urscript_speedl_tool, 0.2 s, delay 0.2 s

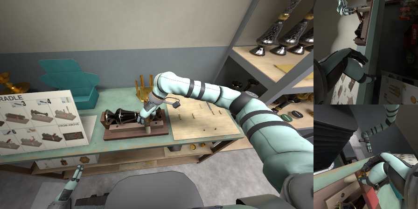R -36 428 250, 1 100 0, -84 1 -55, 19, tips 10 21 104, 18 50 103, 3 57 104. L -388 625 75, -31 50 81, -53 61 -59, 44, tips 13 -10 104, 17 -67 105, 3 -67 105. Base. Head -6 44. Camera 1384, 1 77 64, 100 -1 0

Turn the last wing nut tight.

speedl(in_tool([0.001, 0.008, 0.001, 0.01, 0.00, 1.22]), a=5) # right
rq_move(255) # right
set_thumb([0.001, -0.005, 0.006]) # right
set_index([0.000, 0.003, 0.003]) # right
set_middle([0.000, -0.010, -0.002]) # right
speedl(in_tool([0.001, -0.002, 0.000, 0.00, 0.00, 0.00]), a=5) # left
rq_move(115) # left
set_thumb([0.000, 0.000, 0.000]) # left
set_index([0.000, 0.000, 0.000]) # left
set_middle([0.000, 0.000, 0.000]) # left
set_base([0.000, 0.000, 0.00])
set_head([0.00, 0.00])
